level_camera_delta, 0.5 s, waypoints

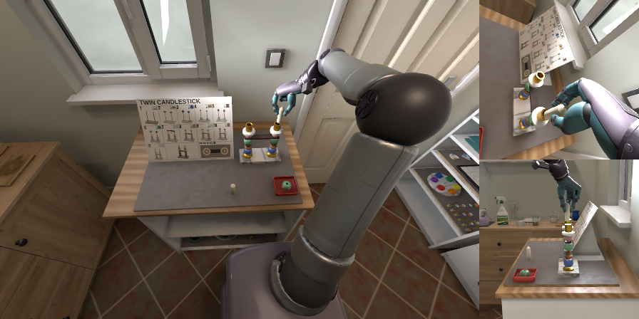R 164 454 596, 0 100 0, -84 0 54, 13, tips 14 33 124, 24 60 125, 6 61 124, -10 43 56, -22 42 51. Base. Head -4 52. Camera 753, 0 78 62, 100 0 0

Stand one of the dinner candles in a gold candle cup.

R496503506500499501488t502510497i499495498m500496498r500500500l500500500 B500500500
